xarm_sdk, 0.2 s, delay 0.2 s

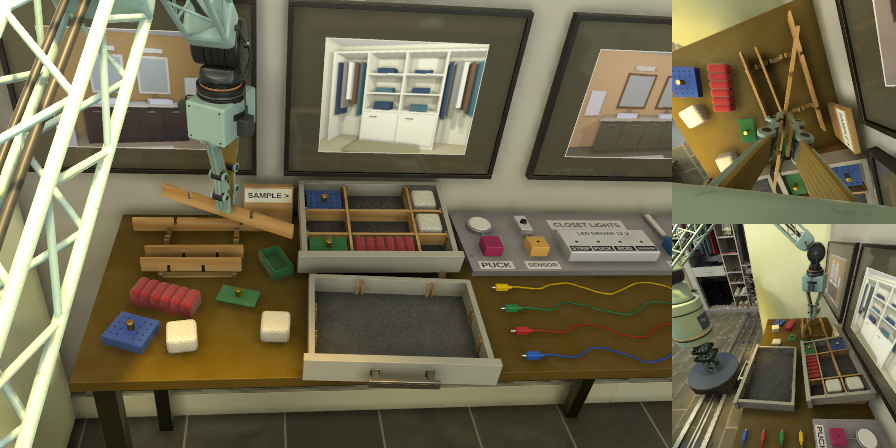R 960 -160 913, 1 0 -100, 88 -48 1, 4. Camera -110 -226 1633, 80 -13 -58, -10 -99 7
arm.set_servo_cartesian([959.9, -159.7, 912.9, 179.3, -0.5, 61.6])
arm.set_gripper_position(17)

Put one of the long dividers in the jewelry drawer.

arm.set_servo_cartesian([910.2, -217.3, 913.1, 180.1, -0.2, 34.6])
arm.set_gripper_position(0)
